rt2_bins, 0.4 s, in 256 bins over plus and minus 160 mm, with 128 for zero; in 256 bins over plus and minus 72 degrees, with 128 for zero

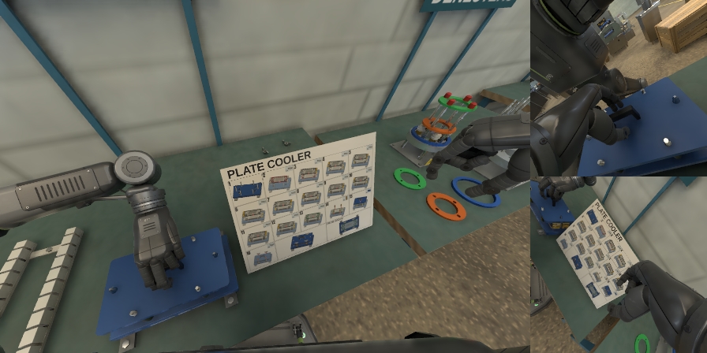R 264 -330 313, 0 0 -100, 70 71 0, 25, tips 15 19 124, 15 74 125, 6 43 74, -10 40 66, -22 39 60. L 203 210 115, -26 -3 -96, 89 37 -25, 40, tips 15 -19 124, 24 -74 125, 6 -74 125, -10 -41 64, -22 -40 58. Base. Head -3 46. Camera 88 -5 538, 67 -3 -74, -5 -100 0

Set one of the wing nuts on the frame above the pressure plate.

0 128 128 128 128 128 128 191 128 128 128 128 128 128 128 128 128 128 128 128 128 128 128 128 129 143 128 128 128 148 128 128 128 128 128 128 128 128 128 128 128 128 128 128 128 128 128 128 128 128
